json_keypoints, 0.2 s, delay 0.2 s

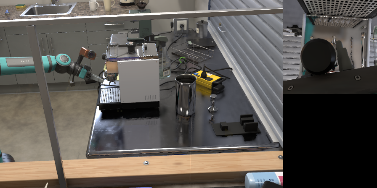R 640 121 157, 86 -13 -50, 0 97 -26, 24. Base. Camera 568 -1562 959, 15 87 -47, 98 -19 -5
{"arm": {"points": [537.0, 136.9, 216.6, 639.8, 99.7, 162.6, 640.0, 141.8, 151.4]}, "base": [0.0, 0.0, 0.000]}

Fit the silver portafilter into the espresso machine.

{"arm": {"points": [535.7, 133.3, 222.5, 639.1, 109.1, 165.9, 638.8, 128.4, 160.6]}, "base": [0.1, 0.1, 0.000]}
